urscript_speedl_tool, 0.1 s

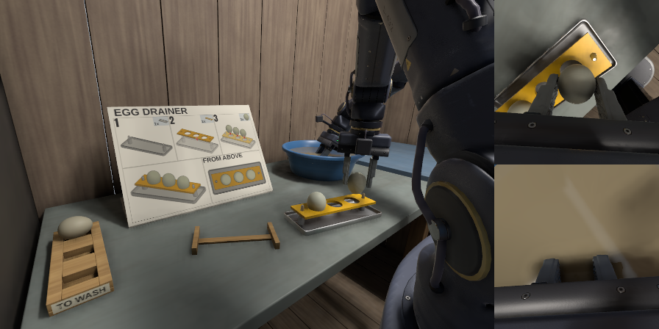R 276 252 899, -50 87 -6, -11 0 99, 31. L 283 208 567, 0 100 -1, 93 0 -38, 44. Base. Camera 300, 0 28 96, 100 -1 0

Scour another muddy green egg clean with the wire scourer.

speedl(in_tool([0.000, 0.000, 0.000, 0.00, 0.00, 0.00]), a=5) # right
rq_move(186) # right
speedl(in_tool([-0.024, -0.032, 0.073, 0.00, 0.00, 0.00]), a=5) # left
rq_move(163) # left
set_base([0.000, 0.000, 0.00])
